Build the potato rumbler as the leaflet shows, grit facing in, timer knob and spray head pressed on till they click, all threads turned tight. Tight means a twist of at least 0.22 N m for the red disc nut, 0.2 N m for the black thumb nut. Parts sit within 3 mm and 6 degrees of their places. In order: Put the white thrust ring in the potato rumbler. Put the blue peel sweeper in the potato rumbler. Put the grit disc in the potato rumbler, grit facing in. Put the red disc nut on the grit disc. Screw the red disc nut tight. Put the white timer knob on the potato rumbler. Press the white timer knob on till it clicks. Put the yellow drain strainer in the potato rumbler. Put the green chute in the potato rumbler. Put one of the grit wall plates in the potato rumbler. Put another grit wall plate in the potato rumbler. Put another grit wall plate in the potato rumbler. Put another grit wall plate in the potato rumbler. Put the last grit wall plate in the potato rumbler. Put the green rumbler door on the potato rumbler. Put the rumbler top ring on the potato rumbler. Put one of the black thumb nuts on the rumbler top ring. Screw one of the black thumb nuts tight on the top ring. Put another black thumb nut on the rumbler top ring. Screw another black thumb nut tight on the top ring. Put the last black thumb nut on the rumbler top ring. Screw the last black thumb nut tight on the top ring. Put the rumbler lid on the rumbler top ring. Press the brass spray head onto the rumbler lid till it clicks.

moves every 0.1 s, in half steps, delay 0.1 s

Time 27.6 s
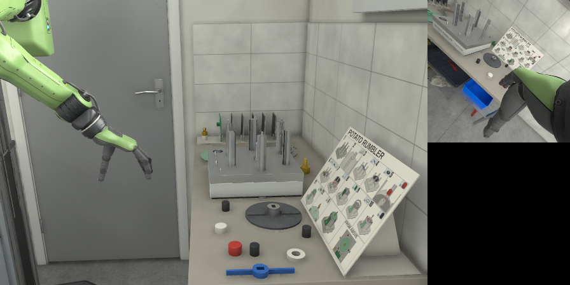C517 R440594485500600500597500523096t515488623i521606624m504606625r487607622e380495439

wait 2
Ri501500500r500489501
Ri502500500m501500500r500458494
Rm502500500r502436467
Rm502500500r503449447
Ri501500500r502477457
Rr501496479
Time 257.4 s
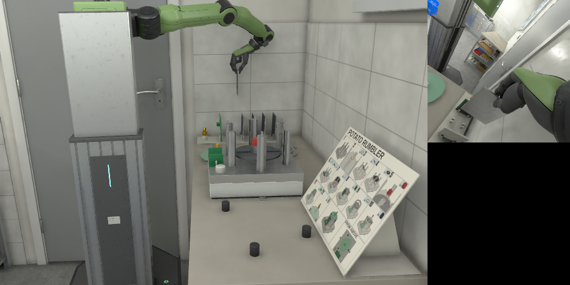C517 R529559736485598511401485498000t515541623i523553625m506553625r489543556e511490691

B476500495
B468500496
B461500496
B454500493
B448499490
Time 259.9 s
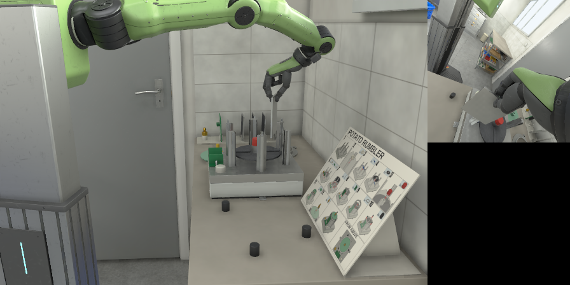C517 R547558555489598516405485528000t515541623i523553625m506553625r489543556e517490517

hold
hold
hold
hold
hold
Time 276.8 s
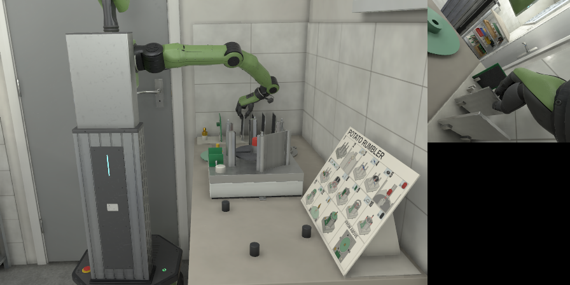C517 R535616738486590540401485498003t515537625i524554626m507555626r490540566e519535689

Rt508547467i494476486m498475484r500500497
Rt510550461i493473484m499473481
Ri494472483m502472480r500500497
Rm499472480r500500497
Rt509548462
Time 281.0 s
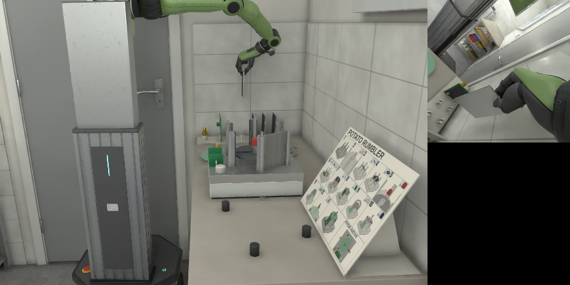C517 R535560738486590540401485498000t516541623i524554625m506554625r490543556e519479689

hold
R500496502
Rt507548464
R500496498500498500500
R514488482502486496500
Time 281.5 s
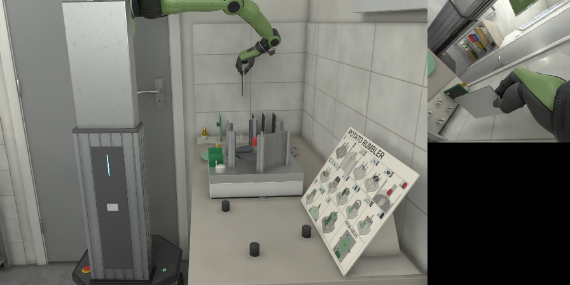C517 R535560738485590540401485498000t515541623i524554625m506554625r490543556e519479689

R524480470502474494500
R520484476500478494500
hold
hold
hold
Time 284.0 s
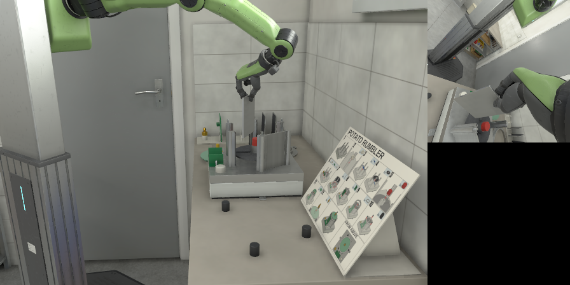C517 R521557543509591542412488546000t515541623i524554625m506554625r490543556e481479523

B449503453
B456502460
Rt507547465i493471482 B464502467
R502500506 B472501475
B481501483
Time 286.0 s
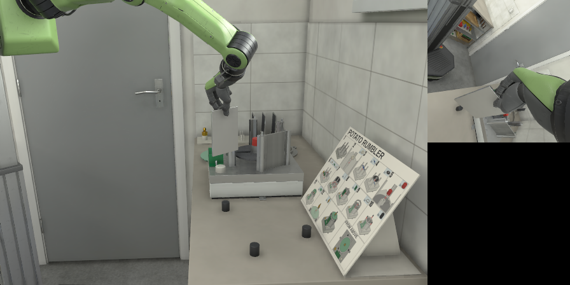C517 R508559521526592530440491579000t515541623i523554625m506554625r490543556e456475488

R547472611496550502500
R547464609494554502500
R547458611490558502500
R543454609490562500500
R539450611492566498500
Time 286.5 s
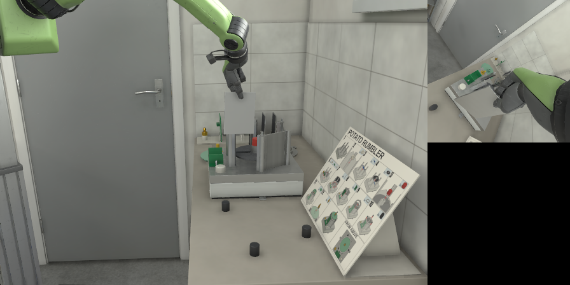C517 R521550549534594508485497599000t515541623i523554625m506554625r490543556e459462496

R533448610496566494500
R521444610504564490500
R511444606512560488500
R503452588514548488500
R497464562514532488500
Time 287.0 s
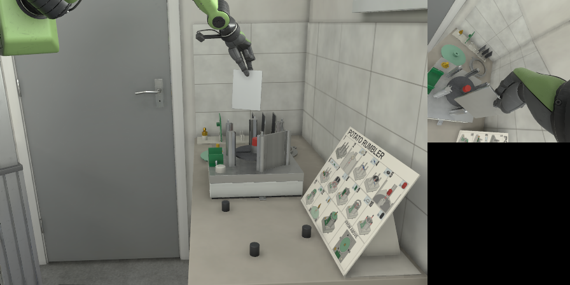C517 R526538573539592492534494594000t515541623i523554625m506554625r490543556e461447514

R496480530510516492500
R498490508
hold
hold
R498500500
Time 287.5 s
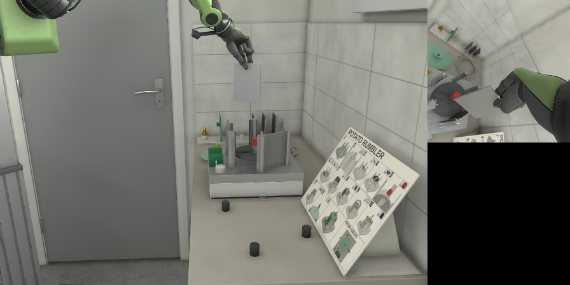C517 R526535579542590493544487589000t515541623i523554625m506554625r490543556e461442522

R498508502500500500500e500508500
R498522502t506547466e500522502
R500538500e500536502
R502550500e502546506
R502558500e504550510
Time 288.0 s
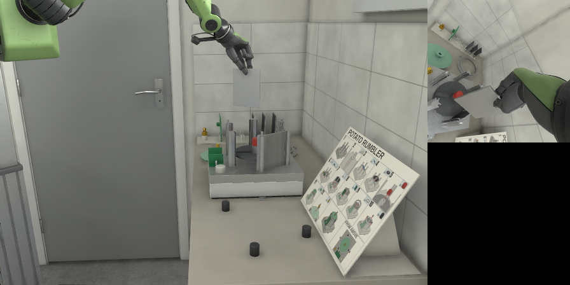C517 R526542579542590492544487589000t515541623i523553625m506554625r490543556e461449523

R500556502e502548508
R500548502e500546504
R498544502e500544500
R500546500e500546502
R500546500e500546502
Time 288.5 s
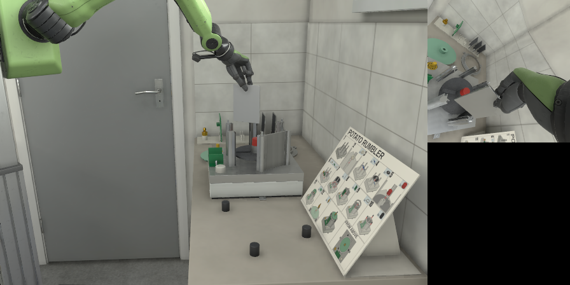C517 R526554579542590492544488589000t515541623i523553625m506554625r490543556e461460523

R500540502e498544498
R500528502e498536494
hold
hold
hold
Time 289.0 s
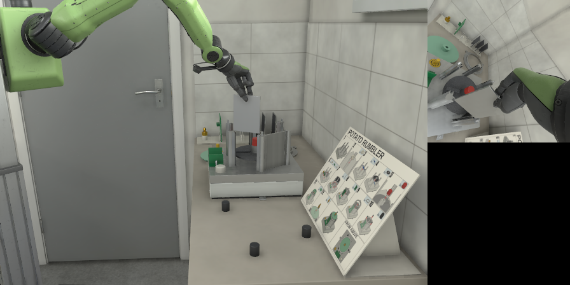C517 R526561579542590493544487589000t515541623i523553625m506554625r490543556e461469523

hold
hold
hold
R498500502
hold
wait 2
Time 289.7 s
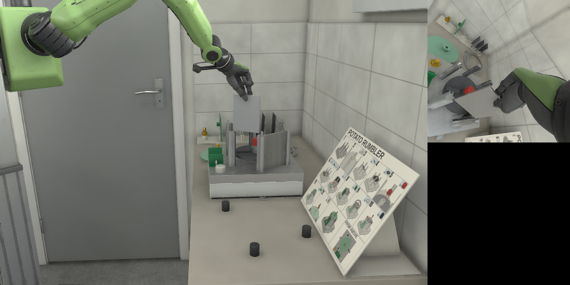C517 R526561579542590492544487589000t515541623i523553625m506554625r490543556e461469523

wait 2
R498500502500502500500
hold
R498500502500500500500
R500498500
R500498500
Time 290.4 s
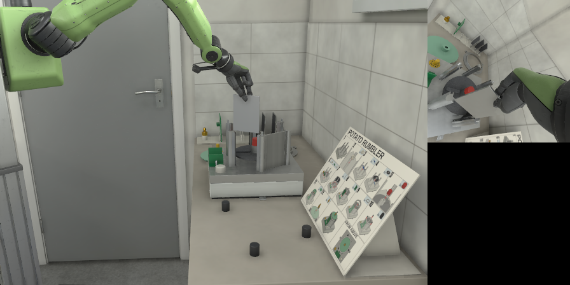C517 R526562580542590492544487589000t515541623i523553625m506554625r490543556e461469523

hold
hold
R502498502
hold
hold
hold
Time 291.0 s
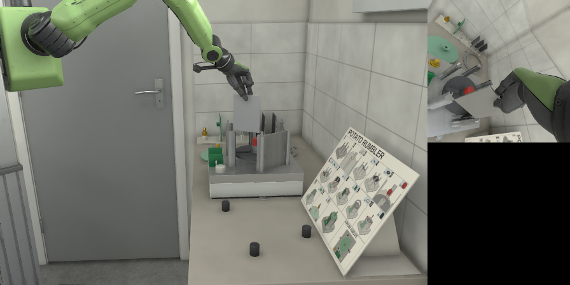C517 R526561580542590492544487589000t515541623i523553625m506554625r490543556e461469523

R498504500
R498514500e500514500
R500522500e500524498
R500520500e500524500
hold
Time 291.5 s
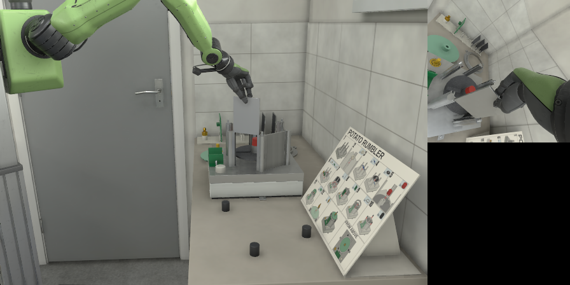C517 R526565580542590492544487589000t515541623i523553625m506554625r490543556e461473523

hold
hold
hold
hold
R500502500t505546466i493470481m497472479
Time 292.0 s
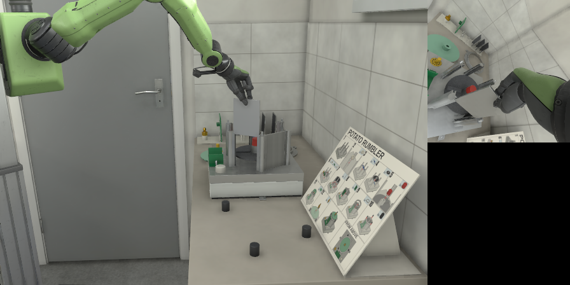C517 R526565580542590492544487589000t515541623i523553625m506554625r490543556e461473523

R500510500e500512502
R500524502e500526502
R500540502e500540502
R500550502e502546506
R500560500e504550510
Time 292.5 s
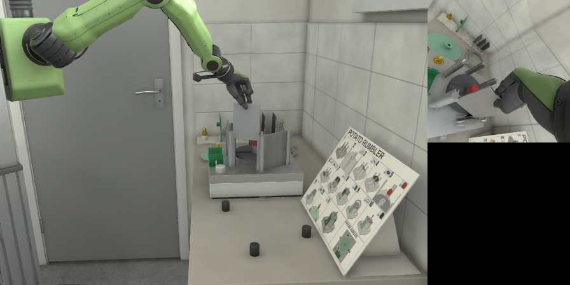C517 R526571580542590492544487589000t515541623i523553625m506554625r490543556e461480523

R500556500e502548508
R500552500e502548506
R500548502e500546504
R500546500e500546502
R500546500e500546500
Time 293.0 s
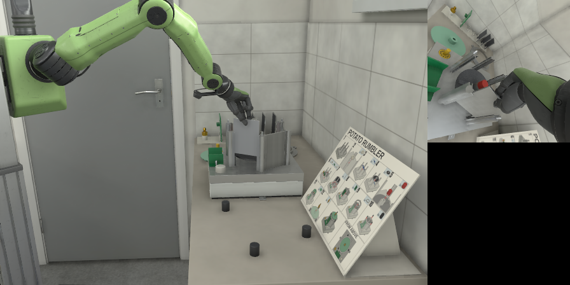C517 R526584580542591491545488589000t515541623i523553625m506554625r490543556e461491524

R500546500e500546500
R500542502e500544500
R500534502e498542494
R500520500e498526496
hold
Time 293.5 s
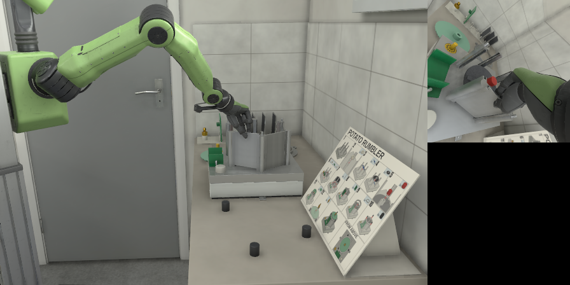C517 R526596580542591492544487589000t515541623i523553625m506554625r490543556e461504523

hold
hold
hold
R500500500t504538478i495477487m498478486
Rt501514495i498492497m499492496
Rt500499500i500501500m500501500
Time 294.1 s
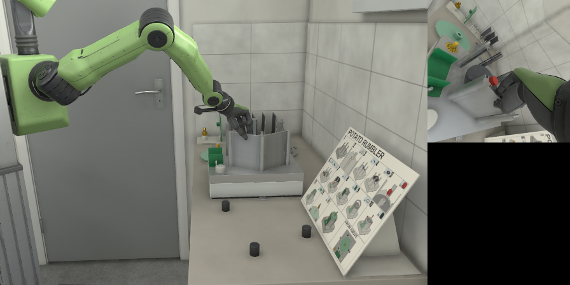C517 R526596580542590492544487589000t515540623i523553625m506554625r490543556e461504523

Rt500498500i500502500m501502500
Rt500498500i500503500m500503500
Rt500497500i500504500m500504500
Rt500494500i500506500m500505500r500498504
Rr500497506
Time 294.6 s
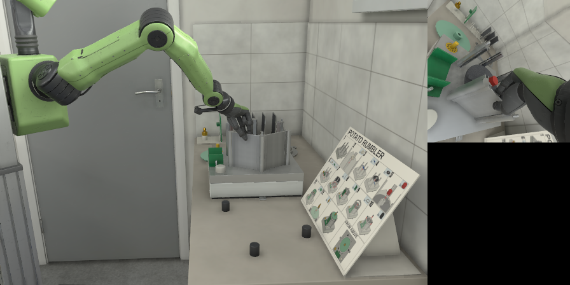C517 R526596580542590492544487589007t515536624i523558625m506558625r490543556e461504523

Rr500498508
hold
R500498500r500500504
R500488500502498500500
R498474500504496498500
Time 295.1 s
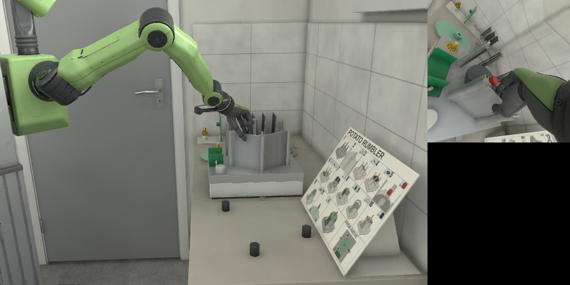C517 R526596580542590492544487589015t515532624i523562625m507561625r490540564e461504523

R498458498508494496500r500500501
R498450498510494496500
R500454498510494498500
R500466498508494498500
R500482500
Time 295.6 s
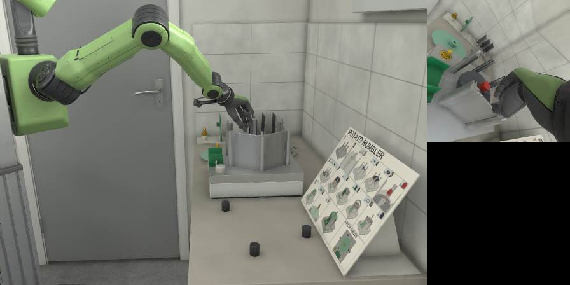C517 R526585580544590502539479590015t515532624i523562625m507561625r490540566e458502513

hold
hold
hold
hold
R508502480498488502500t500497500i501503500m500504500
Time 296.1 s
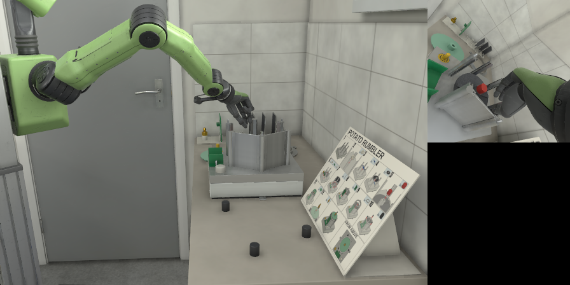C517 R526584580545589503538478590015t515532624i523562625m507561625r490540566e457502513

R513504458494476506500
R519506428494458506500
R515506404496444506500
R504506386502436502500
R490502380506434498500
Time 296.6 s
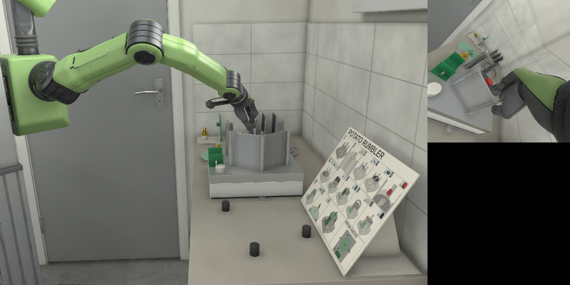C517 R529585561538591517501482598021t515529624i524565625m507565625r490540566e456515497

R478498376508434492500
R468492374512434486500
R458486375514436484500
R452480377516442482500
R446474381518446480500
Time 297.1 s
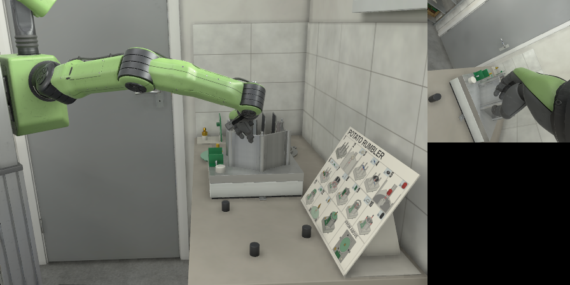C517 R521583529531582547445475580021t515529624i524565625m507565625r490540566e454529487

R445472391518452478500
R451474413514462482500
R461480439510472488500
R480488470504486494500
R492496492
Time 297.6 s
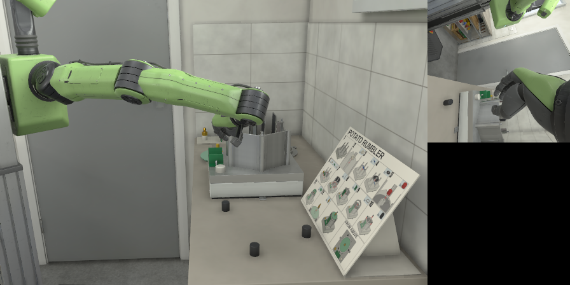C517 R510577509526571565421476557021t515529624i524565625m507565625r490540566e453534484

hold
hold
B501500501
B508500509
B521500524
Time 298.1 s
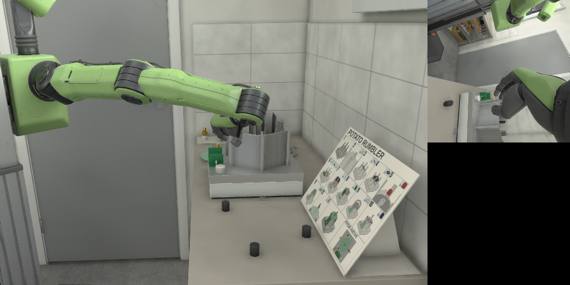C517 R510577510525571565421476557021t515529624i524565625m507565625r490540566e453534485

R504500508 B537501542
R508502514498498500500 B550503557
B557503566
R500500508 B561504568
B559503565
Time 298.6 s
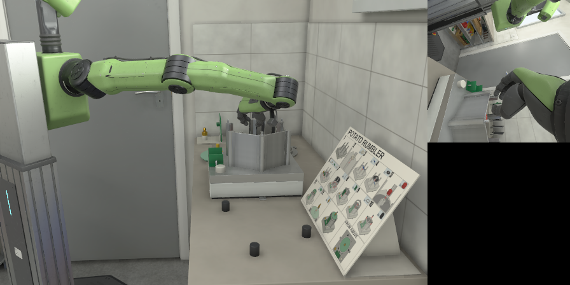C517 R534577565511572569411477539021t515529624i524565625m507565625r490540566e482533529

B554503560
B543502548
R498498496 B530501534
B515501516
R496496488 B508501507
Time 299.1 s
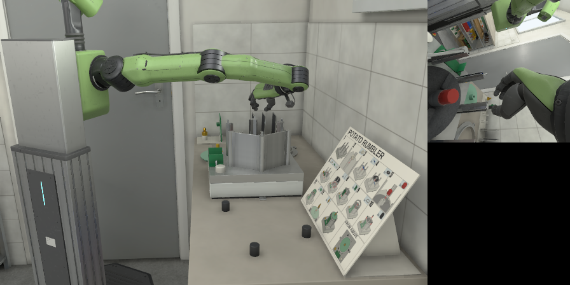C517 R543577610500572569406477525021t515529624i524565625m507565625r490540566e498533565

R498496488502502500500 B513501509
B526501519
B539501528
R502504518 B550502534
B558502539
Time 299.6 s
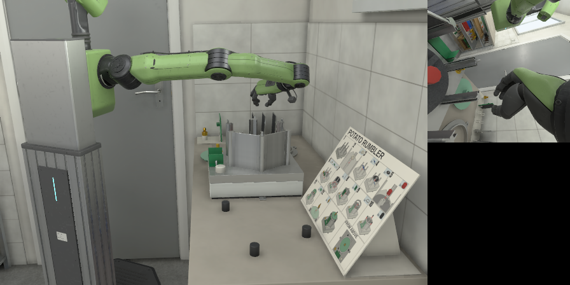C517 R547577636495571570404476518021t515529624i524565625m507565625r490540566e506533589

B564503543
B566503545
B567503547
B566503545
B561503542
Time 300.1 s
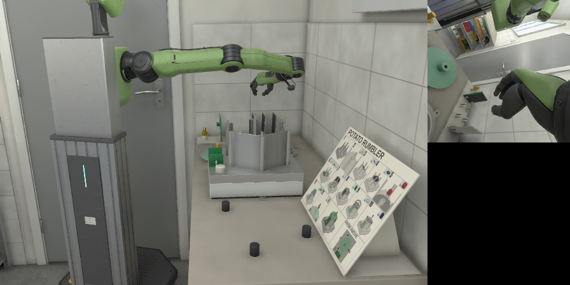C517 R550577697484572568403476502021t515529624i524565625m507565625r490540566e517533643

B554502538
B546502531
B535501524
R500498494 B524501516
B511501507
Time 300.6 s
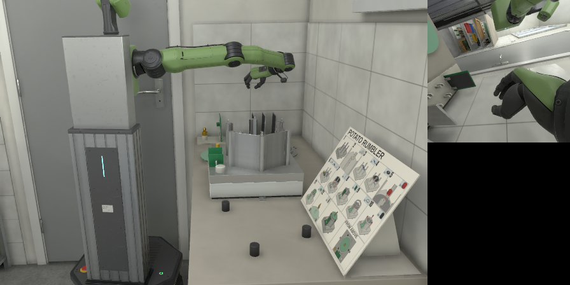C517 R546577736477572565403476491021t515529624i524565625m507565625r490540566e519533679

hold
R500498492
hold
hold
hold
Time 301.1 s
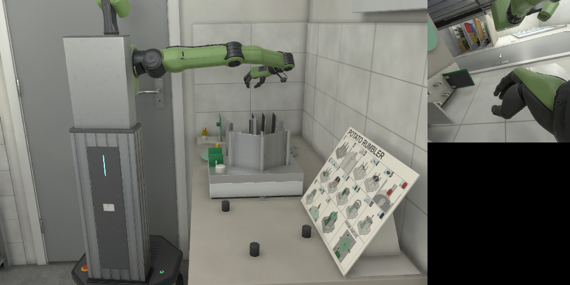C517 R546577735477571566403477491021t515529624i524565625m507565625r490540566e519534679

hold
hold
hold
hold
R510514508498504494500 B500500500
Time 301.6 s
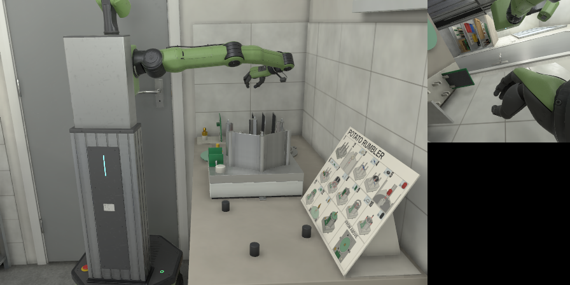C517 R546577736476572566403477491021t515529624i524565625m507565625r490540566e519533680

R518524512498510488500
R516520508498508490500
hold
hold
hold
hold
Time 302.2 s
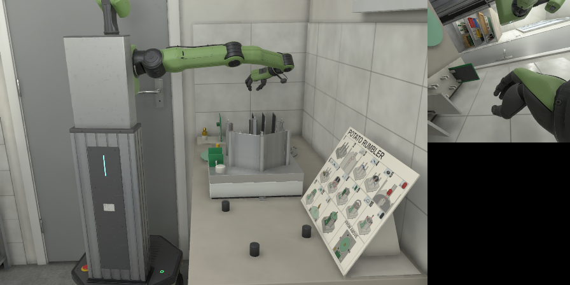C517 R549580738484574566402482496021t515529624i524565625m507565625r490540566e519534680

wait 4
R498502500
R498514500e500514500
R500530500e500530500
R500544500e500544500
R500554502e500548498
R500552500e500548498
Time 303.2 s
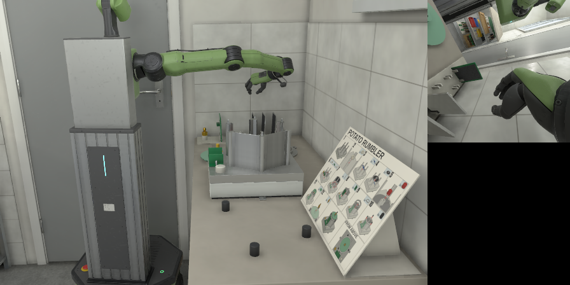C517 R549588738484574566402482496021t515529624i524565625m507565625r490540566e519542680

R500548500e500546500
R500544500e500544500
R500542500e500544500
R500544500e500544500
R500542500e500544500
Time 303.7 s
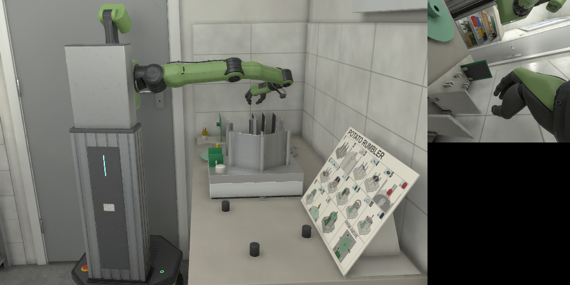C517 R549600738484574566402482496021t515529624i524565625m507565625r490540566e519554680

R500536500e500542502
R500520500e500528502
hold
hold
R498500500
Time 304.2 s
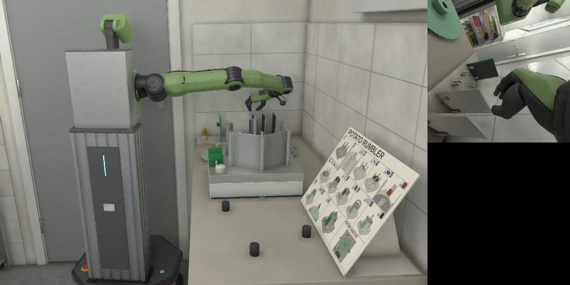C517 R549606738484574566402482496021t515529624i524565625m507565625r490540566e519560680

hold
hold
R500508500
R498514500
R500524500502502498500
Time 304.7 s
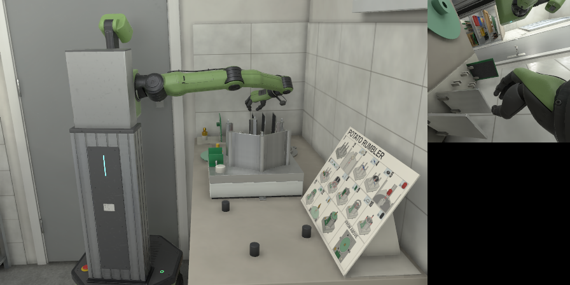C517 R549607738484574566402482496021t515529624i524565625m507565625r490540566e519560680

R500530500
R500532500500502498500
R498532500500502498500
R500526500500502498500
R500520498
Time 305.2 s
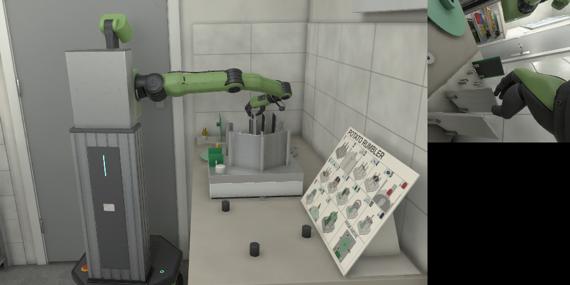C517 R549614738486573567401484497021t515529624i524565625m507565625r490540566e520562679

hold
R500504500500500500500
hold
Rt500504500i500495500m500495500
hold
Rt500503501m500495500
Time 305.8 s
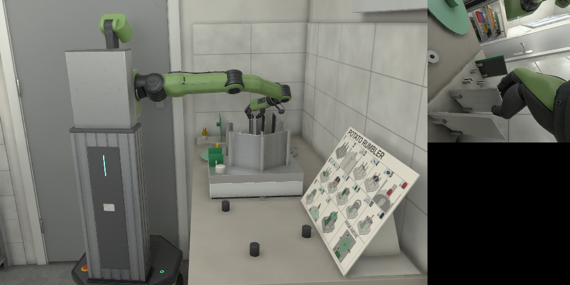C517 R549617738487573567401485498018t515530624i524563625m507563625r490540566e520563678

Rt500503501i499495500m500495500
Rt500503500i500495500m500495500
Rt500505500i500495500m500495500
Rt500505500i500495500m500495500
Rt500505500i500495500m500495500
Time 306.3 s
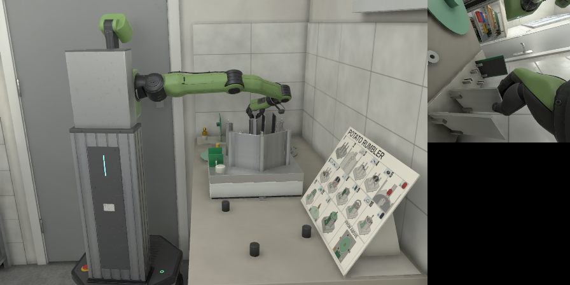C517 R549617738487573567401485498006t515535624i524556625m507556625r490540566e520563678

Rt500501500i500499500m500499500
Rt503523490i497490495m499490494r500500498
Rt506542474i495481489m498480486r500500497
Rt510552459i493473483m497473480
Rt510550462r500500497
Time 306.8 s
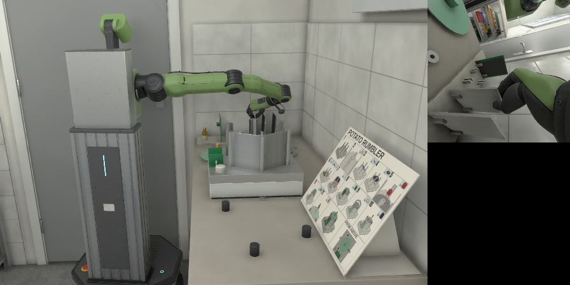C517 R549617738487573567401485498000t514540624i522553625m506554625r490540564e520563678

Ri494472484r500500497
hold
Rt510549462i493473484r500500497
hold
R500492500r500501497
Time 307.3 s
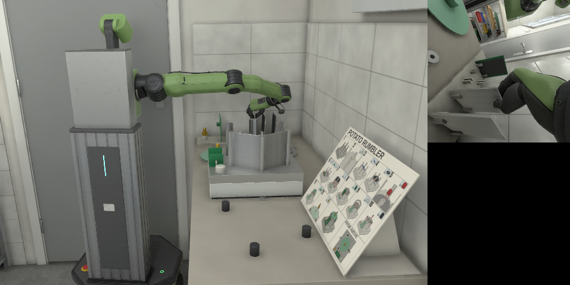C517 R549617738487573567401485498000t515540623i524552625m506554625r490540559e520563678

R502482500
R502468502500498502500
R502454502m497473480r500501498
R504452502500500502500
R502460500500500502500
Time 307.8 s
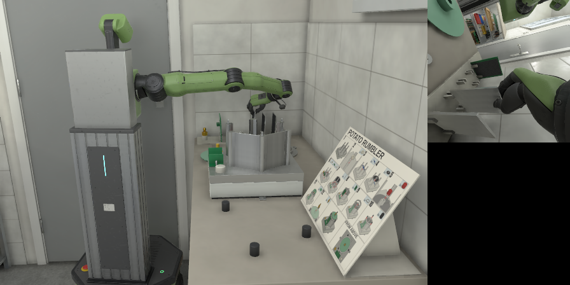C517 R550609738486573566401483497000t515540623i524552625m507554625r490542556e519560680

R500474500r500501499
hold
hold
hold
hold
hold
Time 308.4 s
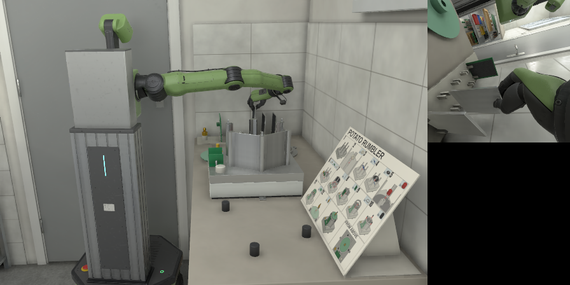C517 R550606738485573566402483497000t515540623i524552625m507554625r490543555e519559680

R498494498
R498484498e500486500
R500472500e500474500
R498464500e500464500
R498456500e500458500
R498446500e500450502
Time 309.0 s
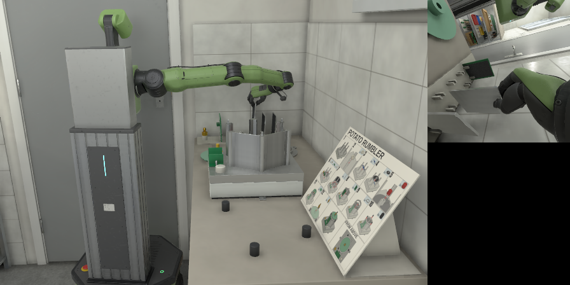C517 R550598738485573566402482497000t515540623i524552625m507554625r490543555e519552680

R498440500e500448502
R498442498e500450502
R498446498e500452502
R498452498e500454500
R498454500e500454500
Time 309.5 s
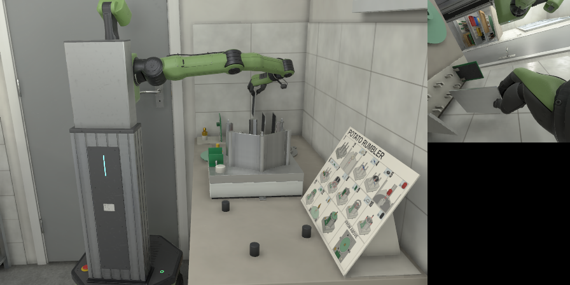C517 R550585738484573566402482496000t515540623i524552625m507554625r490543555e519542681

R498454500e500454500
R498450500e500452502
R498450498e500452502
R498450498e500454500
R498454500e500454500
